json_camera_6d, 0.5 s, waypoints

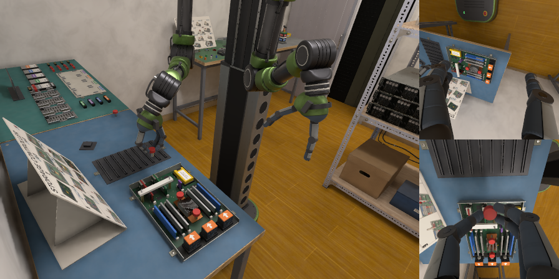R -210 30 922, -8 82 57, 73 -34 60, 16, tips 0 -17 145, 12 16 147, -12 16 147. L 225 -4 739, -38 73 56, 64 65 -41, 126, tips 0 75 146, 12 -74 147, -12 -74 146. Base. Camera 702, 7 -82 -57
{"right": {"position": [-0.210, 0.030, 0.922], "rotation": [-0.684, -0.463, 0.564, 0.725, -0.344, 0.596], "gripper": 0.016, "thumb": [0.000, -0.017, 0.145], "index": [0.012, 0.016, 0.147], "middle": [-0.012, 0.016, 0.147]}, "left": {"position": [0.225, -0.004, 0.739], "rotation": [0.669, -0.203, 0.715, 0.639, 0.649, -0.414], "gripper": 0.126, "thumb": [0.000, 0.075, 0.146], "index": [0.012, -0.074, 0.147], "middle": [-0.012, -0.074, 0.146]}, "base": [0.000, 0.000, 0.000]}

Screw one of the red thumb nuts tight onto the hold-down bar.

{"right": {"position": [-0.140, 0.087, 0.884], "rotation": [-0.896, -0.304, 0.324, 0.438, -0.484, 0.758], "gripper": 0.002, "thumb": [0.000, -0.008, 0.142], "index": [0.012, 0.008, 0.144], "middle": [-0.012, 0.010, 0.145]}, "left": {"position": [0.226, -0.004, 0.739], "rotation": [0.669, -0.203, 0.715, 0.638, 0.649, -0.414], "gripper": 0.126, "thumb": [0.000, 0.075, 0.146], "index": [0.012, -0.074, 0.146], "middle": [-0.012, -0.074, 0.146]}, "base": [0.000, 0.000, 0.000]}
